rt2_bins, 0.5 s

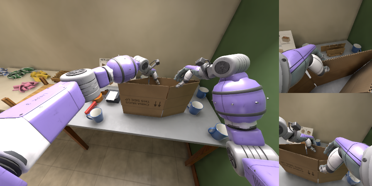R 535 -137 1150, 10 47 -88, 100 -4 9, 44, tips 15 17 124, 21 76 126, 4 76 125, -12 77 121. L 644 -48 1063, -9 -53 -84, -99 0 11, 0, tips 15 -37 123, 21 -49 125, 5 -51 124, -12 -52 120. Base. Head 7 41. Camera 97 11 1435, 75 10 -66, 13 -99 0

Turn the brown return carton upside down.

0 137 170 86 128 128 128 138 128 128 128 128 128 128 128 128 128 128 128 128 128 128 128 128 128 128 255 128 128 128 128 128 128 128 128 128 128 128 128 128 128 128 128 128
